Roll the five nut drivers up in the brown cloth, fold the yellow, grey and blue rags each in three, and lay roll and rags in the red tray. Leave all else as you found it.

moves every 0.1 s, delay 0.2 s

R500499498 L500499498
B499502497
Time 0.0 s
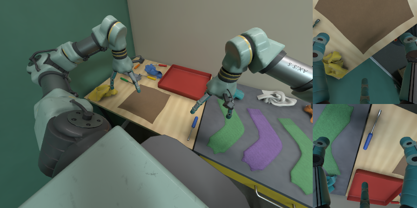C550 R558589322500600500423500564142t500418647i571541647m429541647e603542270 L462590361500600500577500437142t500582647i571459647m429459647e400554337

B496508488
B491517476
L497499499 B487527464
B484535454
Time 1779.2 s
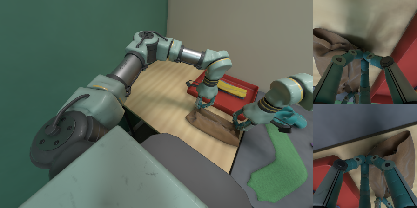C550 R595608307495600504400496492001t500492647i505506648m491505644e620535240 L557608338505600496496504600003t500504647i509493648m490494645e486539353

hold
hold
R498496498502495501500 L498496498499505497500
R497494496504490503500 L496493497498510495500
R496491494506487504500 L495490495497513493500
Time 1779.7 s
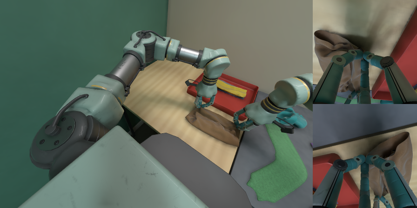C550 R595608307493600505401494490001t500492647i505506648m491505644e621535238 L557607338506600494500506600003t500504647i509493648m490494645e484539354

R496491494507486504500 L494490495497514493500
R496491494507485504500e506501487 L494490494497515492500
R497492494508483504500e506501486 L494491495498516492500
R497493494508483504500 L494492494498517491500
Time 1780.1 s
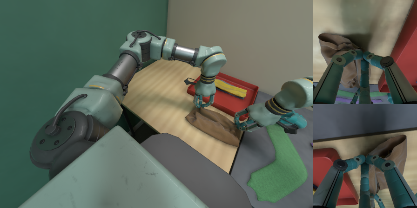C550 R594605306488599510403491476001t500492647i505506648m491505644e623535234 L556604336512599490514508599003t500504647i509493648m490494645e479539355

R497494494509482503500 L495494495499517491500
R496495494510482503500 L494494495499517490500
R496495494510482502500 L494495495499517490500
R497496494510482502500 L494495495499518489500
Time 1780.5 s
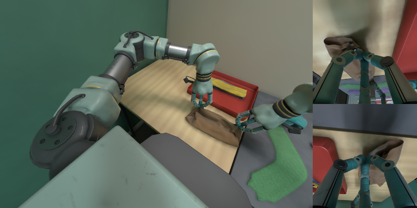C550 R592603304481597517411490455001t500492647i505506648m491505644e626536228 L554602335520597484535508593003t500504647i509493647m490494645e473541357

R497495495510482502500 L495494495499518490500
R497496495510482503500 L495494495500518490500
R497495495510482502500 L495495496500517490500
R496496494510482501500 L494496495501517490500
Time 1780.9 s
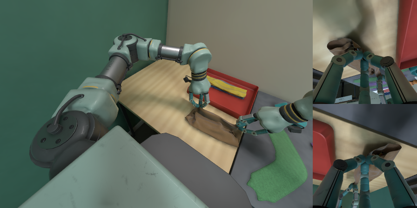C550 R591602303474594524424495435001t500492647i505506648m491505644e628538222 L552600333528593478556503583002t500504647i509492647m490493645e466543358

R496496494510482499500 L494497495502517491500
R496497494509482498500 L495497495504518491500
R497497495509482496500 L495497495505518492500
R497498495509482496500 L495497495506518492500
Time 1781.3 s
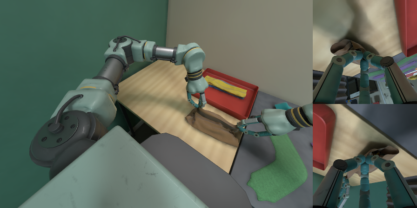C550 R590601301467590528440503420001t500492647i505506648m491505644e629541217 L551599331534590472572495569002t500504647i508492647m491493645e461545358

R496498495510482496500 L495498495506517492500
R496498494510482496500 L495498495506517492500
R496498494509482495500 L495498495506517492500
R496498495509482495500 L495497495506518492500
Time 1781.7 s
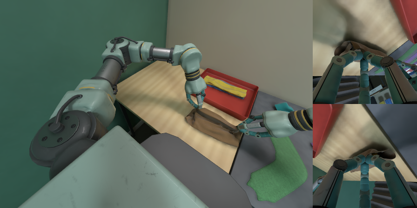C550 R589600300464588531460516410001t500492647i505506648m491505644e630542214 L550598330536588470584482551002t500504647i508492647m491493644e458546359

R496498495509482495500 L495498495506518492500
R497498495509482496500 L495498495506518491500
R497497495509483496500 L495498495506517491500
R497497495509484496500 L495498495505516492500e496500500
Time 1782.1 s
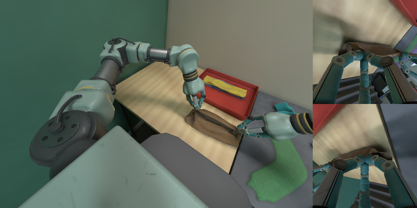C550 R588600298462587533483528406001t500493647i505506648m491504644e631543212 L548598329538587468591470529002t500504647i507492647m491493644e456547359

R497498495508485496500 L496498496505514494500
R498499496505490497500 L497498497503510496500
hold
R499499499
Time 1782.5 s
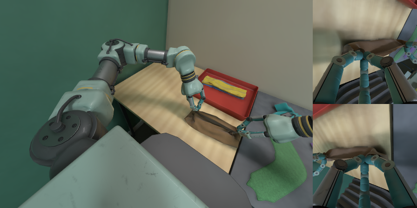C550 R587599297460585534504539408001t500493647i506506648m491504644e631544210 L547598327540585466591460508002t500504647i507492647m491493644e453548359

hold
hold
hold
R499499498503494498500 L498499498503505497500
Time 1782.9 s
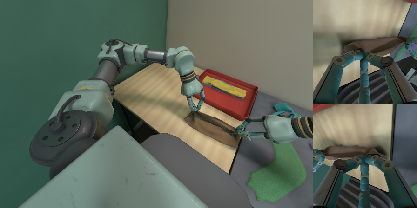C550 R586600297459585534508540409001t500493647i505506648m491504644e631545209 L546599327540585465591458504002t500504647i507492647m491493644e453548359

R498499496506488496500 L497500496505511495500
R497500495509484494500 L496501495507516493500
R496500495510483494500 L495501495508517492500
R496500495510483493500 L495501495508517492500
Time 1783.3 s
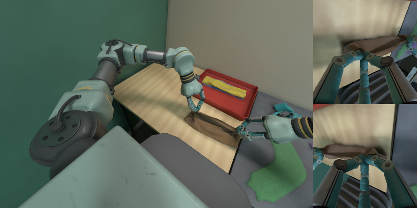C550 R586600296459585534515543411001t500493647i505506648m491504644e631545209 L546599326541584465590456498002t500504647i507492647m491493644e453548359

R497500495509482493500 L495500495508517492500
R497500495509482493500 L495500495508517492500
R497501495509482494500 L495501495508517492500
R496500495510483494500 L496501495508517492500
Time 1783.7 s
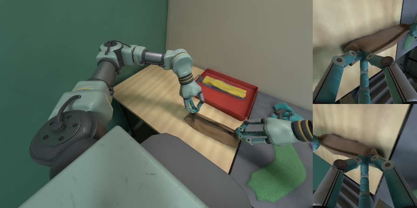C550 R585601295459584535537551422001t500493647i505506648m491504644e631546207 L545599325542584465582449475002t500504647i507492647m491493644e451549359

R496500495509483493500 L496501495508517492500
R497500494509483493500 L495501495508517492500
R496501494509483493500 L494502495508517492500
R496502493508484494500 L494503494508515493500
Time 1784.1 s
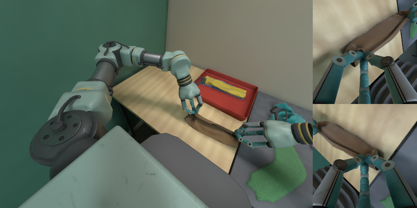C550 R584601293457583536556555439001t500493647i505506648m491504644e632547206 L544600323542583464569444453002t500504647i507492647m492493644e450550358

R495502493507486494500 L494503494507513494500
R495503493507487495500 L494503494507512495500
R494503493507488495500 L494503494506512495500m511509493
R495503493506488495500 L494504494506513495500
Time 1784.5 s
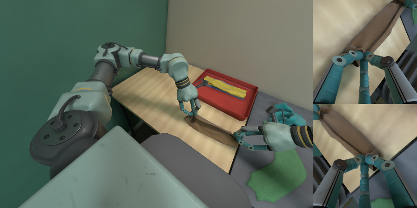C550 R582602292457583536571555457000t500492647i506506648m492504644e632548205 L542601321543583464553444436002t500504648i508492647m492493644e448551358

R495503492506488494500 L494504494506512495500
R495503493506489495500 L494504494506512495500
R495503493505490495500e501499498 L495503494506510496500
R497501495503493497500e501499500 L496502496504507497500
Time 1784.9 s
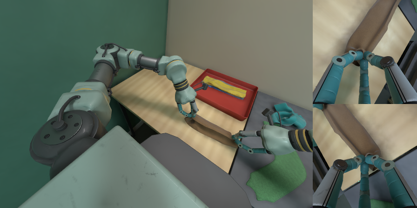C550 R580604290457583536580553473000t500492647i506506648m492504644e632548203 L540603319543583463538447425002t500505648i508492647m492493644e447551358

Re500499501 L498500498
hold
hold
hold
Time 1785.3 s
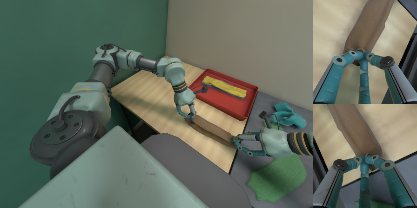C550 R579605288457583536585551484000t500492647i506506648m492504644e632548202 L539604318543583464528449419002t500505648i508492647m492493644e446552358

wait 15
R499500498501499500500 L498500499501501500500
R498501496501498499500 L497501497502503499500
R497502495502497499500 L496502496502504498500
R496502495502497498500 L496503496502504498500
R496503495502497498500 L496503496502504498500
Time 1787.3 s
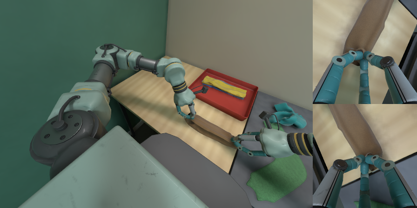C550 R579605288457583536585551486000t500492647i506506648m492504644e632548202 L539604318543583464527450418002t500505648i508492647m492493644e446552358

R496503495502496498500 L496503496502504499500
R497504495 L496503496502504499500
R497504495501497499500 L496504497502504499500
R497504496501498499500 L497504497502504498500
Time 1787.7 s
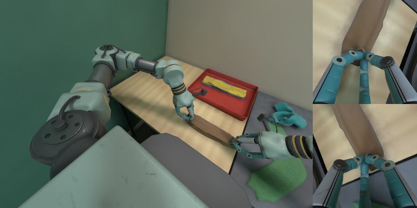C550 R578606286457583536587549491000t500492647i506506648m492504644e632549201 L538606316543583463521452415002t500505648i508492647m492493644e445553358

R497503496501498499500 L497504497502504498500
R498503497501498499500 L497503497502503498500
R498502497 L497503497502503499500
hold
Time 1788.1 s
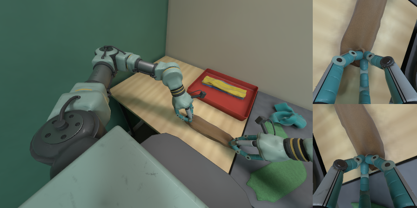C550 R577608285457583536587548494000t500493647i506506648m492504644e632550201 L537608316543583463516453413002t500505648i508492647m492493644e445553358

hold
R499500499
hold
hold
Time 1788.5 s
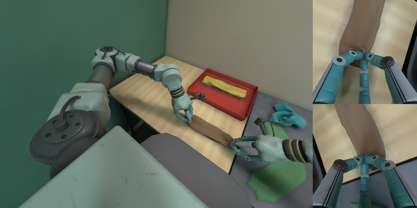C550 R577609285457583536588548495000t500493647i506506648m492504644e632550200 L536609315542583463513454412002t500505648i508492647m492493644e444554358

hold
hold
hold
hold
hold
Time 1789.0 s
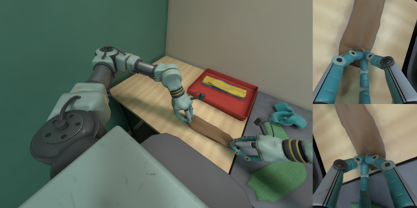C550 R577609285457583536588548495000t500493647i506506648m492504644e632550200 L536609315542583463513454412002t500505648i508492647m492493644e444554358

hold
hold
hold
hold
